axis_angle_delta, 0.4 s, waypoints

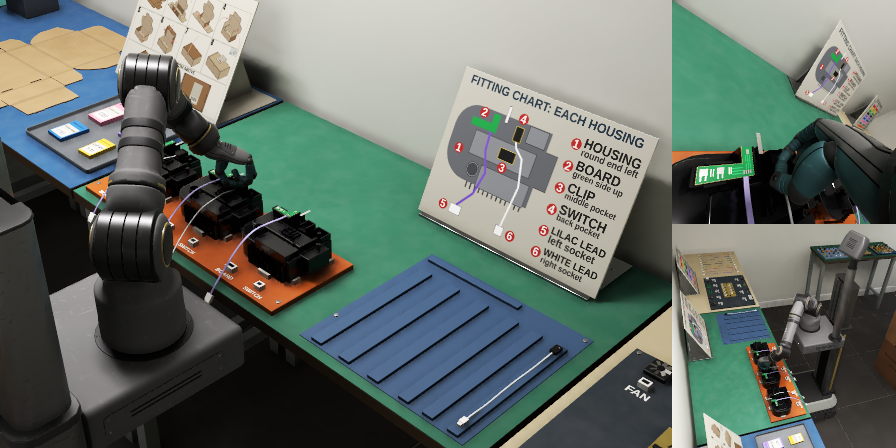R 469 280 73, 3 -3 -100, 72 -70 4, 0, tips 14 33 90, 16 42 91, 5 37 57. Base. Camera -541 -1069 1079, 57 61 -55, 72 -69 -1

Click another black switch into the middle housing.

position: 0.0 0.0 -1.0; rotation: -0.64 -0.76 -0.07 0.4; gripper: 0.1; thumb: 0.1 0.6 -0.2; index: 0.1 -0.6 -0.4; middle: 0.0 0.0 -0.2
base: 0.0 0.0 0.0
